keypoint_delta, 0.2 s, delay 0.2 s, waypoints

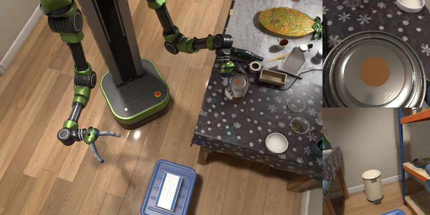R -344 1289 400, 84 1 -54, -54 5 -84, 126, tips 0 -75 146, 12 74 147, -12 74 147. L 308 1239 705, 55 71 -44, -62 0 -78, 99, tips 0 56 146, 12 -60 147, -12 -61 147. Camera 2097, -6 90 43, 100 7 0

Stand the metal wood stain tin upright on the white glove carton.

R500500499499500502500499501 L491425493510499510492499488t500463496i500529500m500532500
